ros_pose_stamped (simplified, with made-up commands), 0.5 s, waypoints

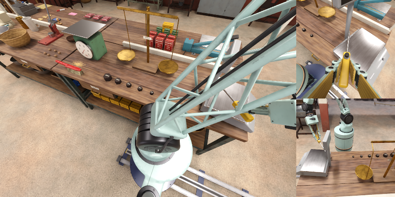R -324 -302 245, 25 -46 -85, -87 -49 1, 27. Base. Camera 8 144 748, 22 -52 -82, -92 -39 0
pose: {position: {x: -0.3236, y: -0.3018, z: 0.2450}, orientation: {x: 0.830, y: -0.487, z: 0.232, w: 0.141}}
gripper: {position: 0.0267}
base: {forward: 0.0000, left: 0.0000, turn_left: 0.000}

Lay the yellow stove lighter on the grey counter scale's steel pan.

pose: {position: {x: -0.3553, y: -0.4007, z: 0.1879}, orientation: {x: 0.745, y: -0.569, z: 0.276, w: 0.214}}
gripper: {position: 0.0012}
base: {forward: -0.0001, left: 0.0000, turn_left: 0.000}
